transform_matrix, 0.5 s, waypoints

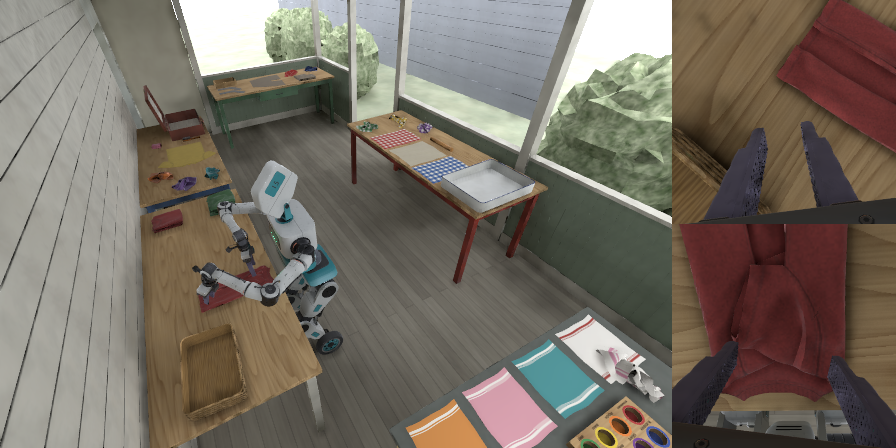R 305 -28 81, -8 8 -99, -22 -97 -6, 90. L 572 157 175, 23 -26 -94, -74 -68 1, 35. Base. Camera 404 1414 1506, -32 -70 -64, -89 45 -5
right matrix: 0.972 -0.222 -0.075 0.305 -0.216 -0.973 0.081 -0.028 -0.091 -0.062 -0.994 0.081; gripper: 0.090
left matrix: 0.639 -0.736 0.225 0.572 -0.690 -0.677 -0.256 0.157 0.341 0.008 -0.940 0.175; gripper: 0.035
base: 0.000 0.000 0.000

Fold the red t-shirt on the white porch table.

right matrix: 0.863 -0.502 -0.058 0.365 -0.483 -0.853 0.199 -0.062 -0.149 -0.144 -0.978 0.110; gripper: 0.075
left matrix: 0.493 -0.852 0.179 0.567 -0.795 -0.524 -0.306 0.141 0.355 0.009 -0.935 0.167
